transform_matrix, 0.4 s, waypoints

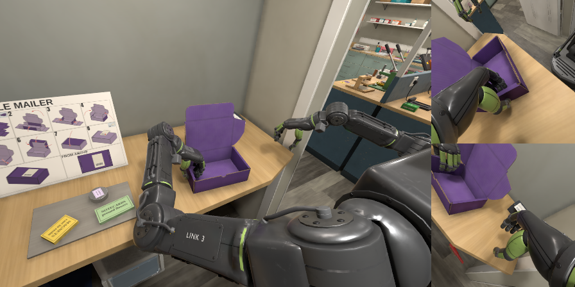R 509 -172 1001, 13 7 -99, 86 49 14, 51, tips 15 14 124, 21 80 125, 4 79 125, -12 80 121, -28 82 109. L 532 218 907, 0 1 -100, -4 100 1, 26, tips 15 -26 124, 21 -67 125, 4 -67 125, -12 -68 122, -27 -70 109. Base. Camera 8 404 1454, 73 -37 -58, -39 -91 10
right matrix: -0.493 0.861 0.126 0.509 0.870 0.488 0.070 -0.172 -0.002 0.144 -0.990 1.001; gripper: 0.051; thumb: 0.015 0.014 0.124; index: 0.021 0.080 0.125; middle: 0.004 0.079 0.125; ring: -0.012 0.080 0.121; little: -0.028 0.082 0.109
left matrix: -0.999 -0.035 0.003 0.532 -0.035 0.999 0.007 0.218 -0.003 0.006 -1.000 0.907; gripper: 0.026; thumb: 0.015 -0.026 0.124; index: 0.021 -0.067 0.125; middle: 0.004 -0.067 0.125; ring: -0.012 -0.068 0.122; little: -0.027 -0.070 0.109
base: 0.000 0.000 0.000

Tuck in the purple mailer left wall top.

right matrix: -0.493 0.861 0.126 0.509 0.870 0.488 0.070 -0.172 -0.001 0.144 -0.990 1.001
left matrix: -0.995 -0.097 0.002 0.529 -0.097 0.994 -0.043 0.235 0.002 -0.043 -0.999 0.951; little: -0.027 -0.071 0.109
